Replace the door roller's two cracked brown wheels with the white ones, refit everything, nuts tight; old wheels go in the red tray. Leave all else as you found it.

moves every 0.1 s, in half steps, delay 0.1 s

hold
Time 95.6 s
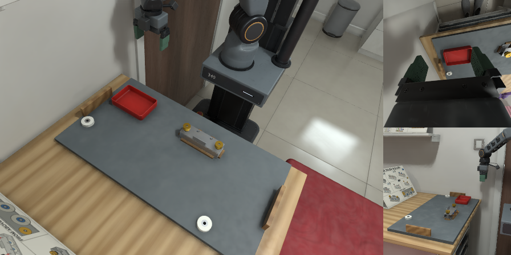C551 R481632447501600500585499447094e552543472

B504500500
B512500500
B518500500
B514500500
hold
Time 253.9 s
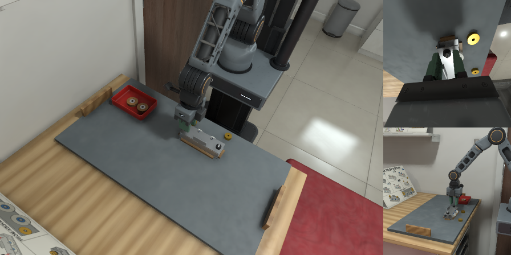C551 R517662382500600500555500583026e545554435

R520460539500560500500
R527494554500580500500
R528542556500588500500
R524578546500586500500
R514582528500572498500
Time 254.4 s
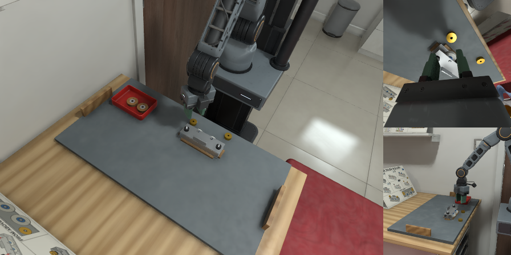C551 R522661394500600500594500535038e550548445

R507560513500554498500
R501530504500530500500
R500510500
hold
hold
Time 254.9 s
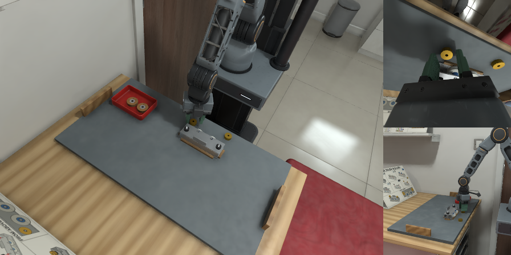C551 R523672396500600500600500503038e547552438

hold
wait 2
R498514500
R498528500
R498528500
R500518500
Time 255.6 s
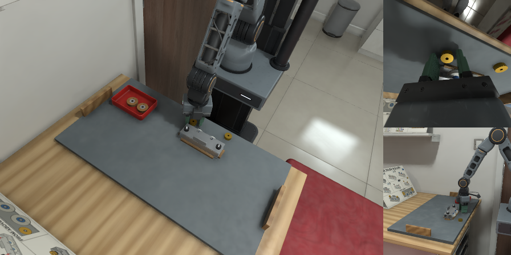C551 R523675396500600500600500503038e546553436

hold
hold
R500500500
R500500502500500500463
hold
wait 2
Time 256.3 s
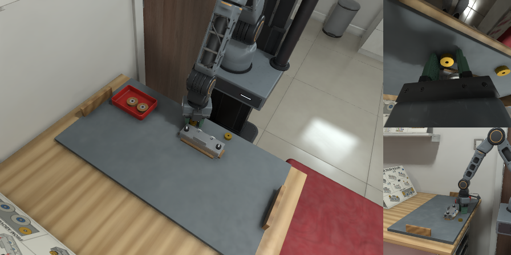C551 R523677396500600500600500503038e545554435

hold
hold
hold
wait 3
R500492500
R500484500
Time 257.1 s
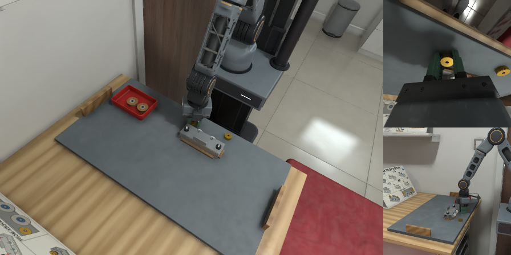C551 R523677396500600500600500503024e545554435

R500474500
R500468500
R500462500
R500462500500496500500
R497466495500476500500
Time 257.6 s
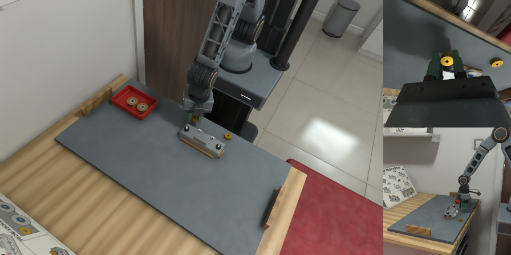C551 R523669396500600500600500504024e547551440

R494470489500452500500
R487474478502420500500
R483476467502396500500
R479482459500386500500
R479488455500382500500
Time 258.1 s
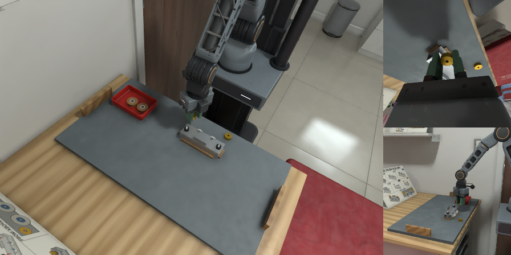C551 R520662391500600500578499562024e549549442

R480496461500382502500
R483502467500384502500
R490506480500406500500
R493508487500432500500
R497506495500462500500
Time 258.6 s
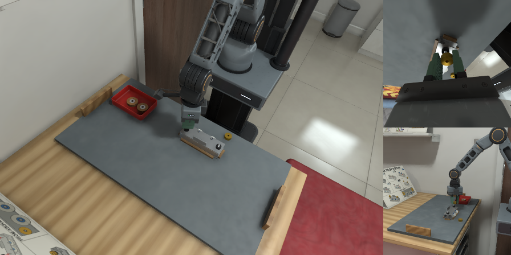C551 R516662383500600501495499600024e546553437

hold
hold
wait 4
R502502500
R502506500
R502508500
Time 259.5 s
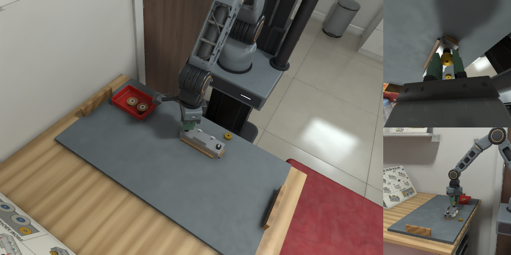C551 R516662382500600500484500599024e546553436

R500508500
R500508500
R500508500
R500508500
R500508500
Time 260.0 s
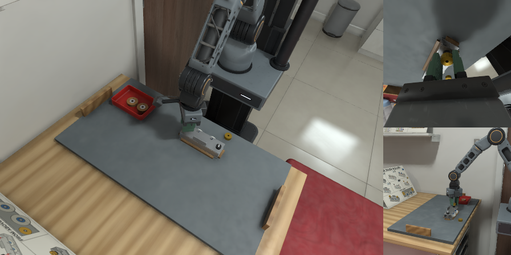C551 R516665382500600501484500599024e545554434

hold
hold
R500502500498548500500
R500502500498596500500
R500502500500618500500
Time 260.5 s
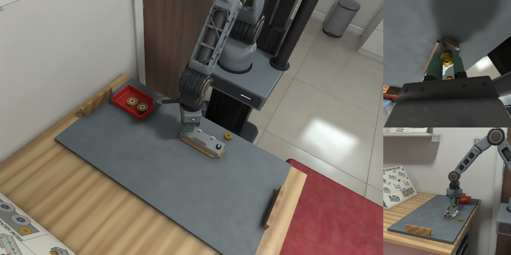C551 R516665382500600500495500600024e545554434

R500502500500620500500
R500502500498620500500
R500502500498622500500
R500502500498620500500
R500502500500620500500
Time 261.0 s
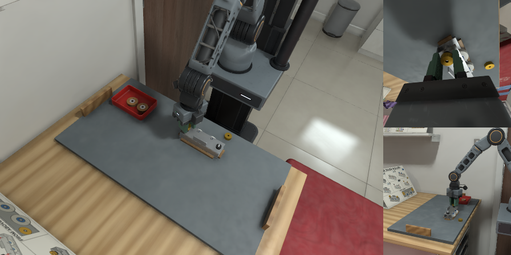C551 R516665382500600500585500552024e545554434

R500502500498620500500
R500502500498620500500
R500502500498620500500
R500502500500620500500
R500502500500620500500
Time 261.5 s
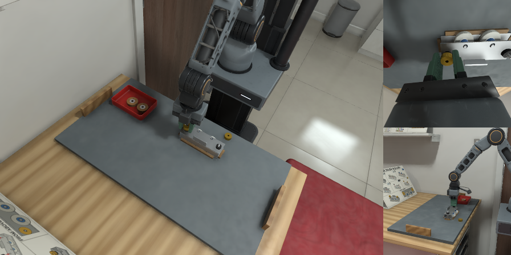C551 R516665382500600500587500450024e545554434

R500502500500620500500
R500502500498620500500
R502502500498618500500
R502502500498618500500
R502502500500620500500
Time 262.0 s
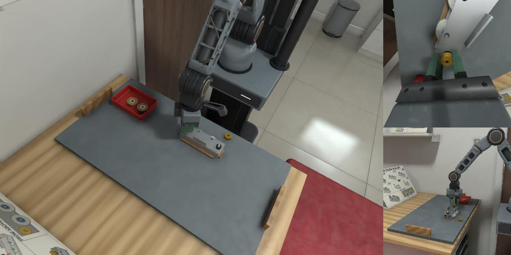C551 R516665382500600500497500400024e545554434

R500502500500620500500
R500502500498618500500
R500502500498618500500
R500502498498618500500
R500502498498620500500
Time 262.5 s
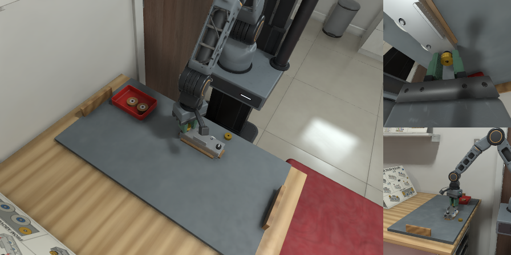C551 R516666382500600500411500455024e545554434

R500502498498612500510
R500502498498572500507
hold
hold
R500500500500492500500
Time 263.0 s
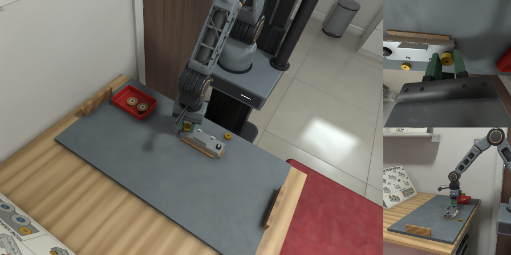C551 R516666382500600500404500528032e545555434

R500500500500450500500
R500500500500404502500
R500502500500380502500
R500500500500376500500
R500500500502378500500
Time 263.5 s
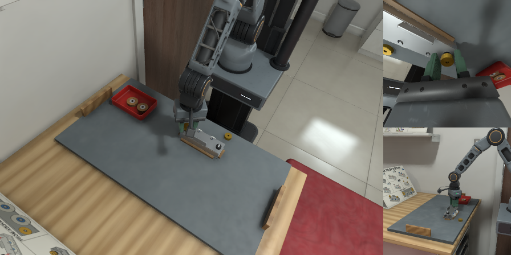C551 R516666382500600500404500472031e545555434

R500500500500374500500
R500500500500374500500
R500500500500376500500
R500500500500376502500
R500500500500376502500
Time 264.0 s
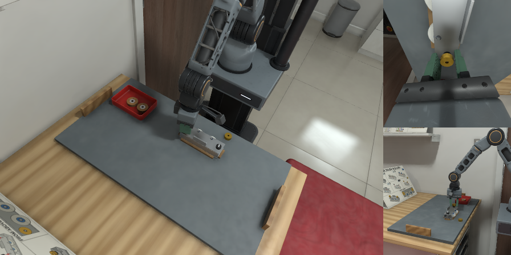C551 R516666382500600500484500401031e545555434

R500500500502374500500
R500500500502376500500
R500500500500376500500
R500500500500376500500
R500500500500376502500
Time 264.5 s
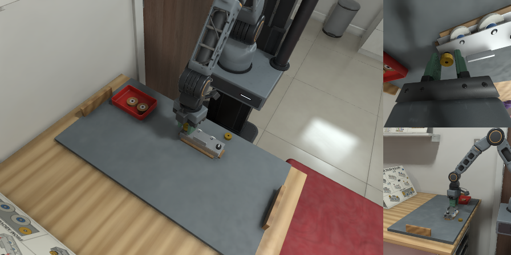C551 R516666382500600500582500442031e545555434

R500500500500374502500
R500500500500374500500
R500500500502376500500
R500500500502376502500
R500500500500374502500
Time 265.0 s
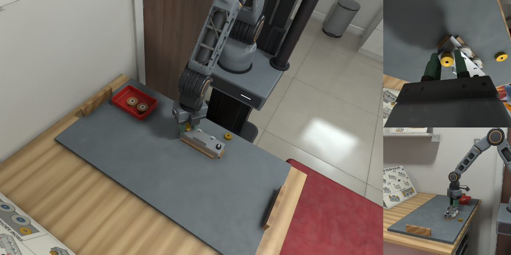C551 R516666382500600500588500548031e545555434

R500500500500374500500
R500500500500378500500
R500500500500376500500
R500500502500376500500
R500500502500376500500
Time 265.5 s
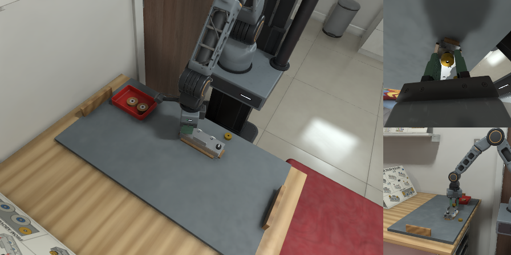C551 R517666382500600500494500600031e545555434

R500498500500384502469
R500498500500424502500
R500500500500470500500
hold
hold
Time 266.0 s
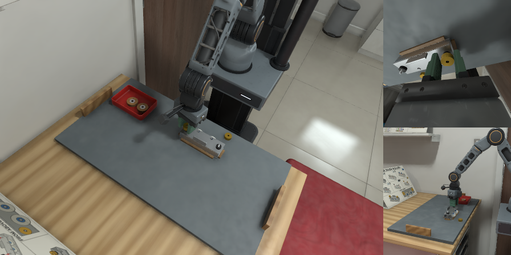C551 R516666382500600500425500566025e545554434

hold
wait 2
R500500498500550500500
R500500498500600500500
R500500498500622500500
R500500500498624500500
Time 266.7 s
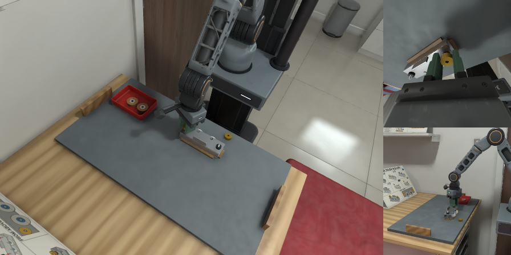C551 R516666382500600500452500588024e545555434

R500500500498626498500
R500500500498626498500
R500500500500624498500
R500500500500624500500
R500500500500626500500
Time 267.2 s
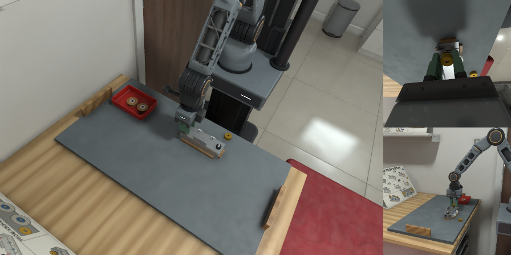C551 R516666382500600500558500582024e545555434

R500500500498624500500
R500500500498624500500
R500500500500626500500
R500500500500626498500
R500500500500626500500
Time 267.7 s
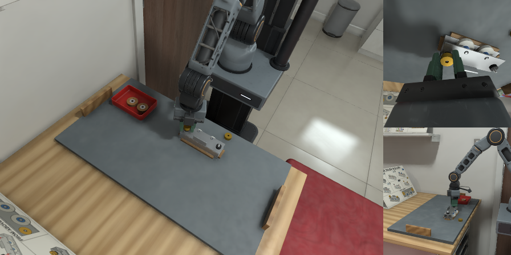C551 R516666382500600500599500483024e545555434

R500500500498624500500
R500500500498624500500
R502500500500624500500
R502500500500626500500
R502500500500626500500
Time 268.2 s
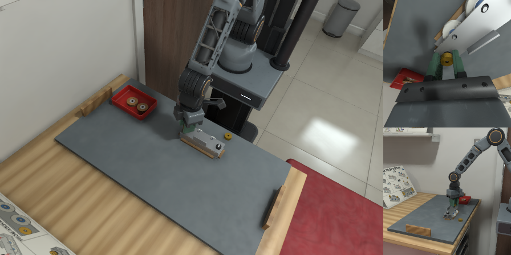C551 R516666382500600500528500404024e545555434

R502500498498624500500
R502500498498624500500
R500500498498626500500
R500500498498624500500
R500498498498626500500
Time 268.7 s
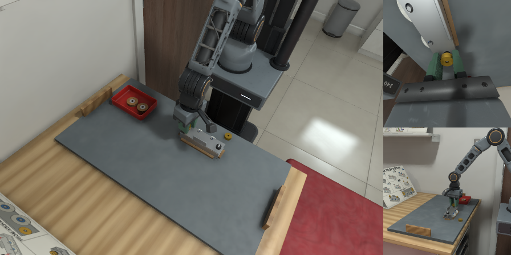C551 R516666383500600501425500434024e545555434

R500498498498624500500
R500498498498618500510
R502500498498576500507
hold
hold
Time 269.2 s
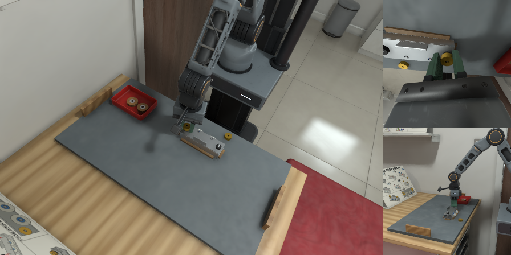C551 R516666382500600501404500526025e545555434

R500500500500492500500
R498500502500450500500
R498502500500404500500
R500502500500380500500
R500500500500378500500
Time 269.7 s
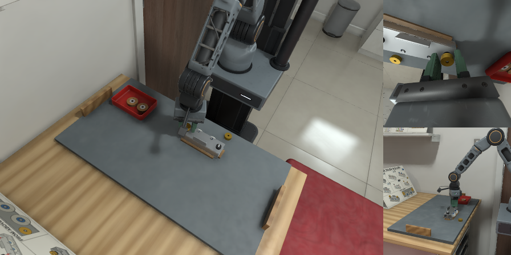C551 R516666382500600500400500494031e545555434

R500500502500376500500
R500500500500374502500
R500500500500374502500
R500500500502374500500
R500500500502376500500
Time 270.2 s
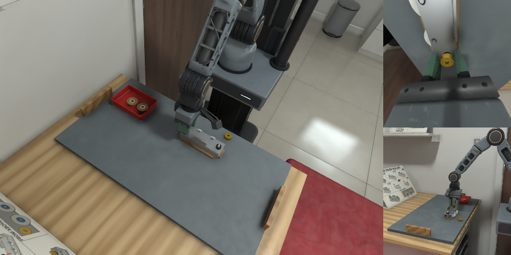C551 R516666382499600500462500408031e545555434

R500500500500376500500
R500500500500376500500
R500500500500376500500
R500500500500374502500
R500500500500374502500
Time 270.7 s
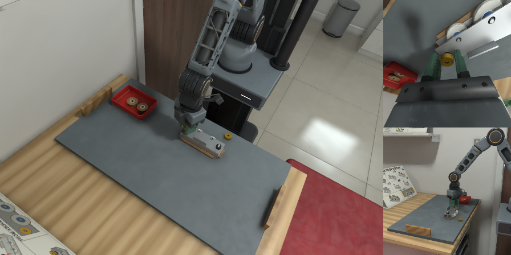C551 R516666382500600500567500425031e545555434

R500500500502376500500
R500500500502376500500
R500500500500376500500
R500500500500374500500
R500500500500374502500
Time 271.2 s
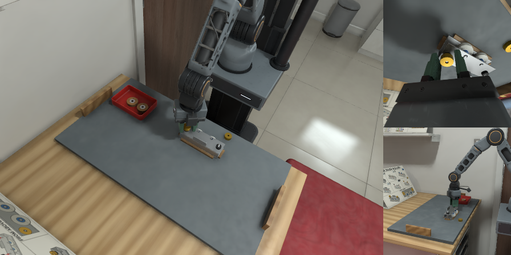C551 R516666382500600500596500527031e545555434

R500500500500374502500
R500498500500374500500
R500500500500376500500
R500500500500376500500
R500500500500374502500
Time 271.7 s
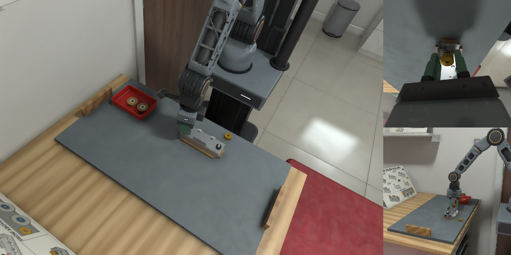C551 R516666382500600500517500599031e545555434

R500500500500376502500
R500500500500384500469
R500500500500424500500
R498500500500470500500
hold
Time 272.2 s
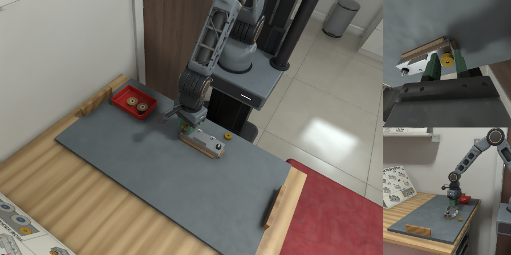C551 R516666382500600500427500568031e545555434

hold
hold
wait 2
R502500500500550500500
R502500500500600500500
R500500500500624500500
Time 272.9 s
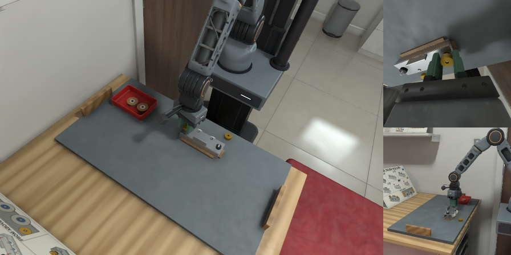C551 R516666382500600500434500575025e545555434

R500500500500624500500
R500498500500626498500
R500498500498626498500
R500498500498624500500
R500498500500624500500
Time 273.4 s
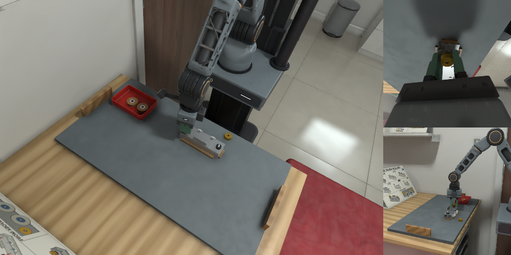C551 R516666382500600500539500592025e545555434

R500500498500626498500
R500500498498626500500
R500498500498626500500
R500498500498624500500
R500498500500626500500
